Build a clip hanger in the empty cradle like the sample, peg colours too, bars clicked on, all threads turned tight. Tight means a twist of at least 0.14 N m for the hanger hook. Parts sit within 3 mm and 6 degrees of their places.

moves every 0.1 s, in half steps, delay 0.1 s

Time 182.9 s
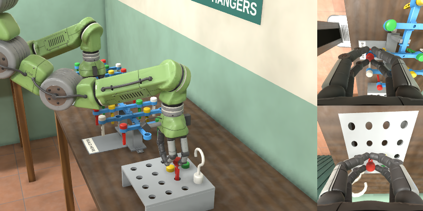C525 R508654499501600500462500593000t518493643i518505642m482518646r482483646e432606509 L440651598500600500593500538003t518509647i518491647m482491647r482509647e366609605

R504448587r500503499
R504462616t500501500i500499500m500490497r500511496
R502470632t500509497i500488495m500482493r500518493
R499474635t500510496i500487494m500480492r500519492
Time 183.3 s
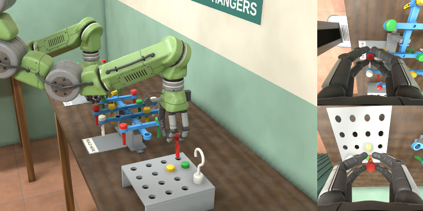C525 R510645517500600500462500592006t518489645i518510644m482519646r482483646e434602515 L440651598500600500593500538003t518509647i518491647m482491647r482509647e366609605

R494478636t500506497
R492482637t500501499i500498499m500485495r500514495
R486484635t500494502i500508503m500496499r500504499
R482486634t500493502i500509503m500497499r500503499e509482555
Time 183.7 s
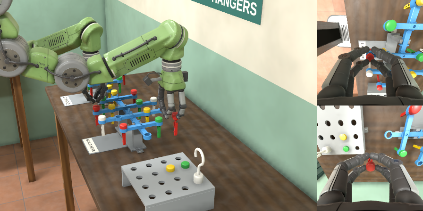C525 R509641545500600499462501593000t518492643i518505642m482519646r482483646e437600525 L440651598500600500593500538003t518509647i518491647m482491647r482509647e366609605

R476488633t500495502
R473490632t500502499i500497499m500489496r500511496
R467494630t500509497i500487495m500482493r500518493
R466496625t500510496i500486494m500481492r500519492
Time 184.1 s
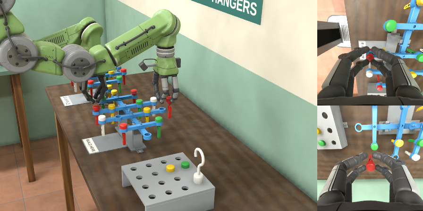C525 R504639573500600499462501593006t518488645i518511644m482519646r482483646e438597537 L440651598500600500593500538003t518509647i518491647m482491647r482509647e365609605

R467498607t500506497i500491496
R473502586t500501499i500498499m500485495r500514494
R483506553t500494502i500508503m500496499r500504499
R488510526t500493502i500509503m500497499r500503499
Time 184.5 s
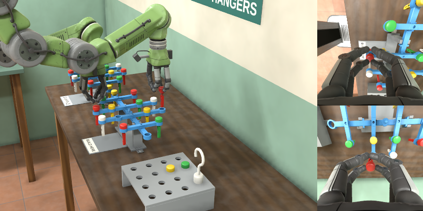C525 R498639594500600499462501593000t518492643i518505642m482519646r482483646e438595548 L439651598500600500593500538003t518509647i518491647m482491647r482509647e365609605

R493508509t500495502
Rt500503499i500497499m500489496r500511496
Rt500509497i500488495m500482493r500518493
R499498498t500510496i500486494m500481493r500519492
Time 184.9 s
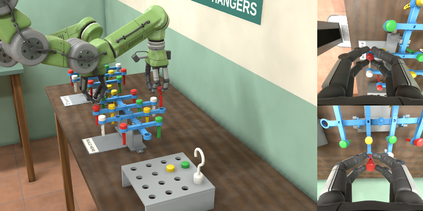C525 R498641596500600500462500593006t518489644i518510644m482519646r482483646e438596550 L440651598500600500593500538003t518509647i518491647m482491647r482509647e365609606

Rt500506497i500491496
Rt500501499i500498499m500485495r500514494
Rt500494502i500508503m500496499r500504499
Ri500509503m500497499r500503499
Rt500495502
